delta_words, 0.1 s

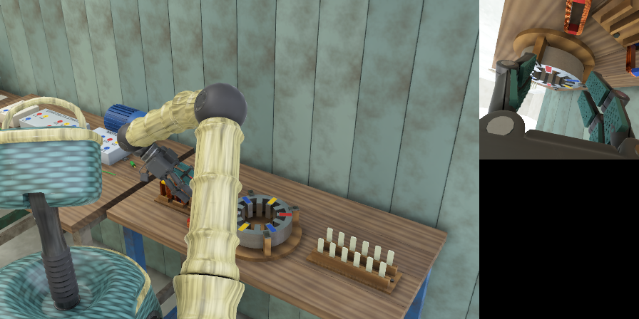R -154 867 1345, 73 67 -15, 19 1 98, 69. Camera 1007, 0 50 87, 100 1 0

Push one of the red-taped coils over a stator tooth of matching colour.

R left 5 down 14 near 1 tipnear 1 ccw 5 tipright 7
